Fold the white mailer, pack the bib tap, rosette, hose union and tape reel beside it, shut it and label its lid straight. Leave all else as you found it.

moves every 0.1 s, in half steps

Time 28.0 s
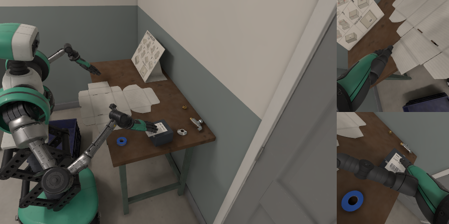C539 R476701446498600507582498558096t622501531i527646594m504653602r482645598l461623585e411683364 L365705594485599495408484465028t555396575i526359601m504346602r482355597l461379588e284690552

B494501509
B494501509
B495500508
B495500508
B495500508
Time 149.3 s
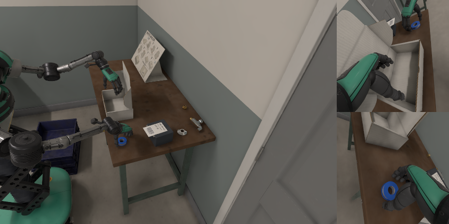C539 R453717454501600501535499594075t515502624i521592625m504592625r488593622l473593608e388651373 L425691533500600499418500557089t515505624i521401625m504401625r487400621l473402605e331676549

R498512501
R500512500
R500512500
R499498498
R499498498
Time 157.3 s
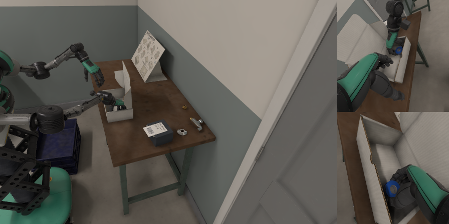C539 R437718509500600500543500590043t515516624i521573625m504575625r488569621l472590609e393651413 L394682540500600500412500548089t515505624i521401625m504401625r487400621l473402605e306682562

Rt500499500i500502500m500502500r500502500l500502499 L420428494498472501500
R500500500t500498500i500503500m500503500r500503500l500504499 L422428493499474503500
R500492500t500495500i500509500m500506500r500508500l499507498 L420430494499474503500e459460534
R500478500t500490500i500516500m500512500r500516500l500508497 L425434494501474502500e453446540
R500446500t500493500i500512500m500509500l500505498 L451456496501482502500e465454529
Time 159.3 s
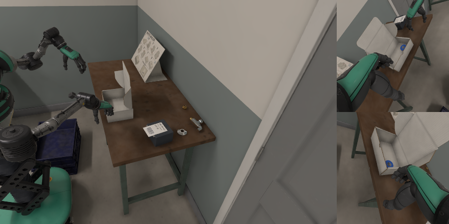C539 R426694469500600500538499593066t515506624i521587625m504587625r488587621l473586610e387639369 L372662538500600500403500523089t515505624i521401625m504401625r487400621l473402605e293671571

R499500498
hold
hold
B501499500
B503494500
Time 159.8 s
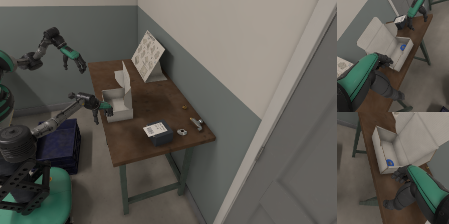C539 R426694469500600499537501593066t515506624i521587625m504587625r488587621l473586610e387639369 L372662538500600500403500523089t515505624i521401625m504401625r487400621l473402605e294671571

B508487500
B512480500
B517473500
B520467500
B524460500
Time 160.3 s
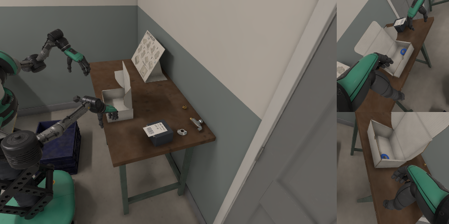C539 R435694462500600499537501593066t515506624i521587625m504587625r488587621l473586610e397639361 L382662531500600500403500523089t515505624i521401625m504401625r487400621l473402605e303671564

B527455500
B530450500
B533446499
B535442499
B538439500
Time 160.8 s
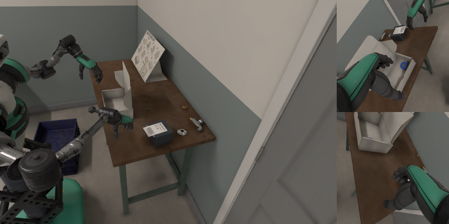C539 R459694443500600499538501593066t515506624i521587625m504587625r488587621l473586610e420639342 L405662512500600500403500523089t515505624i521401625m504401625r487400621l473402605e327671545

B539437500
B540435500
B540434499
B540434500
B540435500
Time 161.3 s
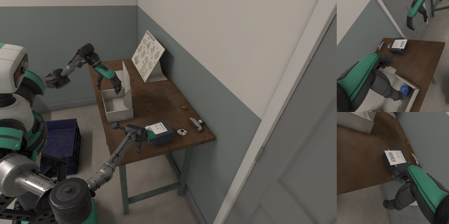C539 R489694419500600499538501593066t515506624i521587625m504587625r488587621l473586610e450639319 L435662488500600500403500523089t515505624i521401625m504401625r487400621l473402605e357671521

B539436500
B537438499
B535441499
B534445500
B531450500
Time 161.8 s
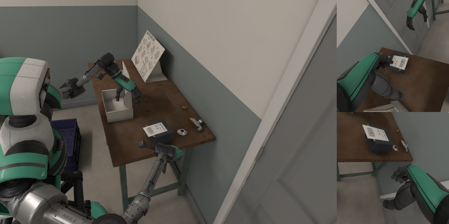C539 R517694396500600500538500593066t515506624i521587625m504587625r488587621l473586610e478639296 L464662465500600500403500524089t515505624i521401625m504401625r487400621l473402605e385671499

B528454500
B524460500
B521466500
B517472500
B513478500
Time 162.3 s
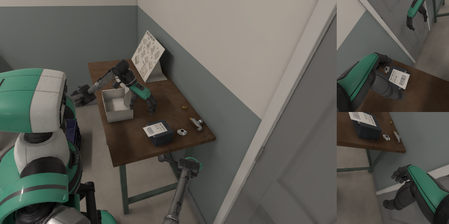C539 R535694382500600500538500593066t515506624i521587625m504587625r488587621l473586610e495639282 L482662451500600500403500524089t515505624i521401625m504401625r487400621l473402605e403671485

B509486500
B504493500
B503497500
B507496500
B515492499
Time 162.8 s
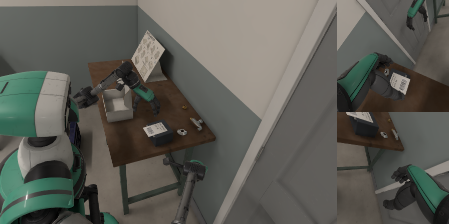C539 R539694379500600499538501593066t515506624i521587625m504587625r488587621l473586610e500639279 L485662449500600500403500524089t515505624i521401625m504401625r487400621l473402605e408671482

B522486499
B528482499
R509504495501500502500 B533480500
B537478500
B539476500
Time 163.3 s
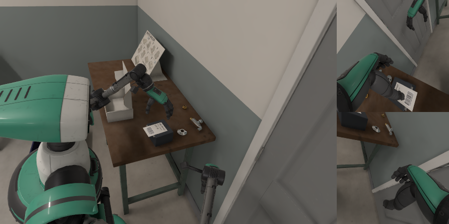C539 R554694376500600500538500593066t515506624i521587625m504587625r488587621l473586610e516639276 L500662445500600500403500524089t515505624i521401625m504401625r487400621l473402605e424671479

B541475499
B541475499
B541475499
B538476499
B535479499
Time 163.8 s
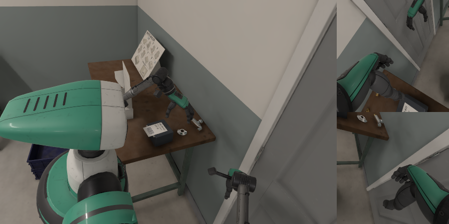C539 R580694370499600500538501592066t515506624i521587625m504587625r488587621l473586610e539639270 L527663440500600500403500524089t515505624i521401625m504401625r487400621l473402605e448671474

B530482499
B524485500
B518489500
B511493500
hold
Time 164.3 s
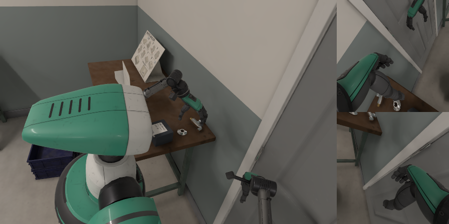C539 R592694368499600500538501592066t515506624i521587625m504587625r488587621l473586610e552639268 L539663437500600500403500524089t515505624i521401625m504401625r487400621l473402605e461671471

hold
hold
hold
hold
hold
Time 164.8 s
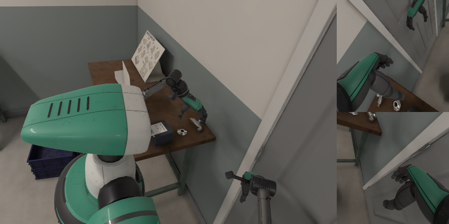C539 R592694368500600500538500592066t515506624i521587625m504587625r488587621l473586610e552639268 L539662437500600500403500524089t515505624i521401625m504401625r487400621l473402605e461671471

R500500500
hold
hold
hold
L502506544500488500500t500498500i500501500m500501500r500502500l500502501
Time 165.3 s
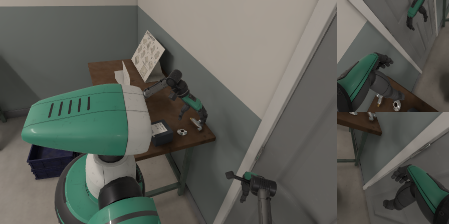C539 R592694368500600500538500592066t515506624i521587625m504587625r488587621l473586610e552639268 L539662437500600500403500524089t515505624i521401625m504401625r487400621l473402605e461671471

L506512587500478500500t500493500i500506500m500506500r500507500l500506503
L507518614500472500500t500488500i500512500m500512500r500513500l500511503
L507522614500472500500t500488500i500511500m500512500r500513500l500510503
L507526614500470500500t500489500i500511500m500512500r500511500l500508501
L507528609502470499500t500495500i500501500m500501500r500504500l500502500
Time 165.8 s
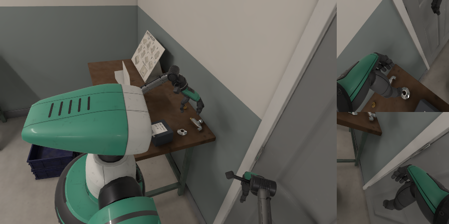C539 R592694368500600500538500592066t515506624i521587625m504587625r488587621l473586610e552639268 L541666459500600499400500505064t515493624i521413626m504414625r487414621l473413609e452670473

L507532606502470499500t501484499i500507500m500504500r500503500l500502500
L507534606503470501500t500498500i500503500
L507538605503470501500t500491499i500507499m500506499
L506540603502472499500t500505501i500500499m500501500
L506544600502474499500t500505500i500499500
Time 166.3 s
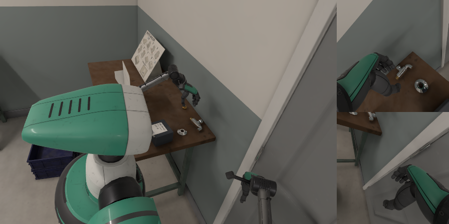C539 R592694368500600500538500592066t515506624i521587625m504587625r488587621l473586610e552639268 L543676489500600499403500477046t515481624i521422625m504420625r487418621l473416609e448670473

L506546600502474499500t500506500
L506552596502474499500
L508558595502474499500
L507562593502476499500
L508566590500476500500
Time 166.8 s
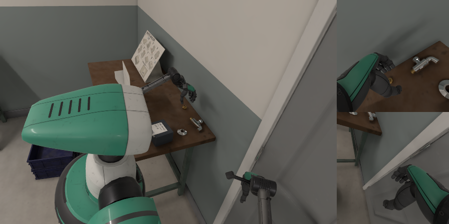C539 R592694368500600500538500592066t515506624i521587625m504587625r488587621l473586610e552639268 L544690513500600499410500456053t515487624i521419625m504419626r487418621l473416609e451672472

L506570587503476501500
L507574584503474501500
L507576584502474499500
L508572577502478499500
L506548546502486499500
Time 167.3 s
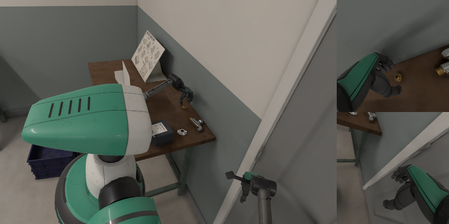C539 R592694368500600500538500592066t515506624i521587625m504587625r488587621l473586610e552639268 L545706533500600499420499440053t515487624i521419625m504419626r487418621l473416609e461674470

L504518516
hold
hold
L502498499
hold
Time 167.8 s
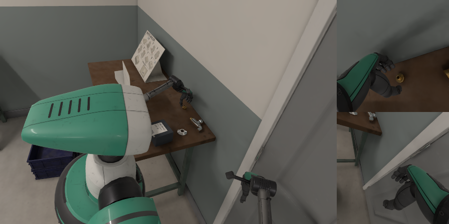C539 R592694367500600500538500592066t515506624i521587625m504587625r488587621l473586610e552639268 L546710537500600500423500436053t515487624i521419625m504419626r487418621l473416609e462674470

hold
hold
hold
L502496499
hold
hold
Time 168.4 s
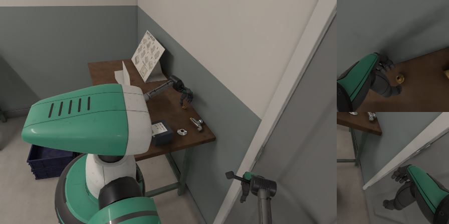C539 R592694368500600500538500592066t515506624i521587625m504587625r488587621l473586610e552639268 L546710537500600500423500436053t515487624i521419625m504419626r487418621l473416609e463674470

hold
L500502500
L500506500
L500510500
L499512498
L499512498
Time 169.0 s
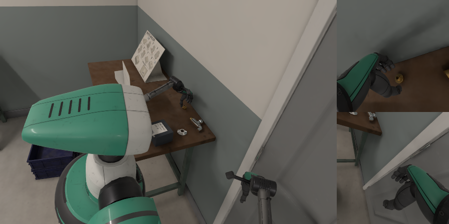C539 R592694368500600500538500592066t515506624i521587625m504587625r488587621l473586610e552639268 L546712537500600500423500436053t515487624i521419625m504419626r487418621l473416609e463675469

L499512498
L498512501
L498512501
L500512500
L500512500
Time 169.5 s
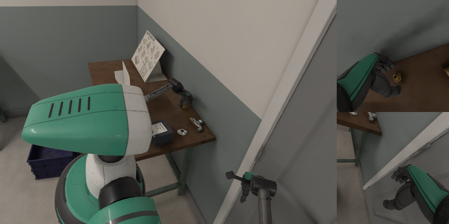C539 R592694368500600500538500592066t515506624i521587625m504587625r488587621l473586610e552639268 L546715537500600500423500437053t515487624i521419625m504419626r487418621l473416609e463676469

L500512500
L499512498
L499512498
L500510500
L500510500
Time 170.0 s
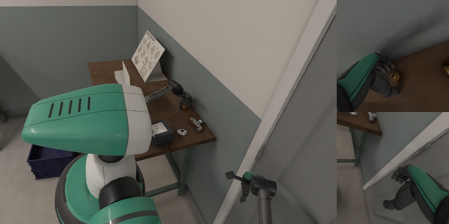C539 R592694368500600500538500592066t515506624i521587625m504587625r488587621l473586610e552639268 L546718537500600500423500436053t515487624i521419625m504419626r487418621l473416609e463677468

L500512500
L500512500
L500498500
hold
hold
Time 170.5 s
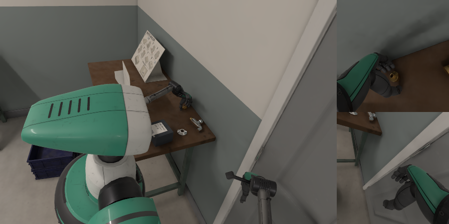C539 R592694367500600500538500592066t515506624i521587625m504587625r488587621l473586610e552639268 L546719537500600500423500436053t515487624i521419625m504419625r487418621l473416609e463677468

L500500500
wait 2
Lt500498500i500502500m500502500r500502500l500501500
Lt500494500i500505500m500505500r500505500l500504500
Li500505500m500505500r500505500l500504500
Li500505500m500505500r500505500l500504500
